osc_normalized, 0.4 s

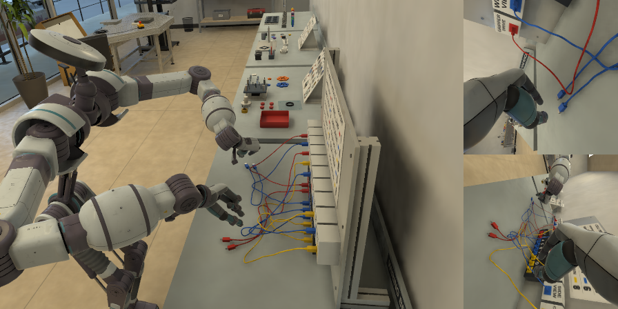R 688 -293 1079, 64 4 -77, 1 100 6, 9, tips 21 37 153, 23 79 155, 9 54 93. L 639 348 929, -26 59 -76, -89 -46 -6, 9, tips 22 -37 153, 23 -78 155, 8 -55 93. Base. Camera 837 -1181 1830, -15 85 -50, 99 14 -6

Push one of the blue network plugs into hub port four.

[0.000, 0.000, 0.000, 0.000, 0.000, 0.000, 0.84, 0.000, 0.000, 0.000, 0.000, 0.000, 0.000, 0.000, 0.000, 0.000, -0.016, 0.008, -0.270, 0.001, 0.001, -0.041, 0.84, 0.000, 0.000, 0.000, 0.000, 0.000, 0.000, 0.000, 0.000, 0.000, 0.000, 0.000, 0.000]
